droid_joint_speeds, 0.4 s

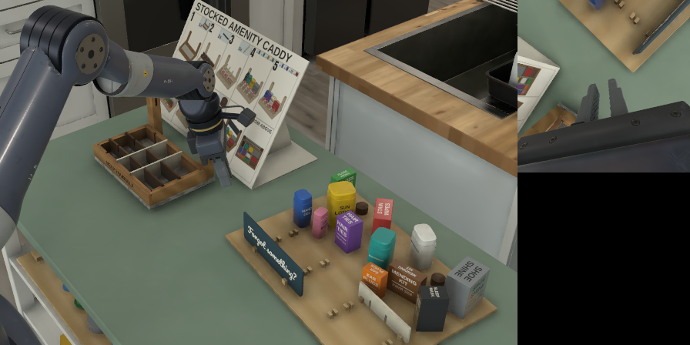R joints -19 58 61 -15 55 -116, 646 158 108, 20 -15 -97, -60 -80 0, 17. Torso joints 575. Base. Camera -34 -794 963, 51 63 -59, 78 -62 0

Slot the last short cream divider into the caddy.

[0.46, 0.01, -0.02, -0.03, 0.05, 0.27, 0.84, 0.000, 0.000, 0.000, 0.000]
